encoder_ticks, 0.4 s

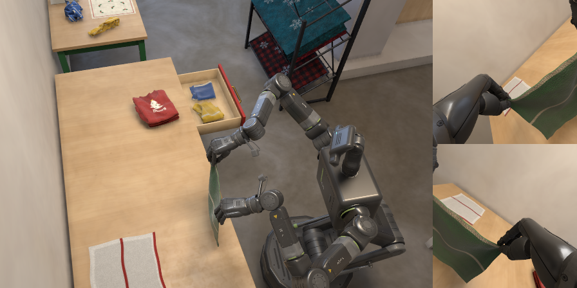R joints 138 40 -105 105 72 -63 65, 589 -122 1072, 31 5 -95, 94 13 31, 0, tips 16 42 125, 25 49 125, 4 50 126, -13 47 121, -28 49 109. L joints 108 38 -67 106 56 -84 55, 589 119 1072, 34 -5 -94, -93 13 -34, 0, tips 15 -42 125, 21 -52 126, 4 -51 126, -13 -47 122, -27 -48 109. Torso joints 172. Base. Camera 772 801 2383, -12 -61 -78, -99 13 6
3622,2501,853,3238,2870,1335,2785,0,16,42,125,25,49,125,4,50,126,-13,47,121,-28,49,109,3282,2482,1289,3255,2680,1089,2677,0,15,-42,125,21,-52,126,4,-51,126,-13,-47,122,-27,-48,109,172,0,0,2048

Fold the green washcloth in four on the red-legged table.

3622,2501,854,3238,2870,1335,2786,0,17,65,115,20,37,120,5,43,123,-13,47,121,-28,49,109,3282,2482,1289,3255,2681,1089,2677,0,17,-66,114,19,-38,121,5,-44,123,-13,-47,122,-28,-49,109,172,35,-1,1898
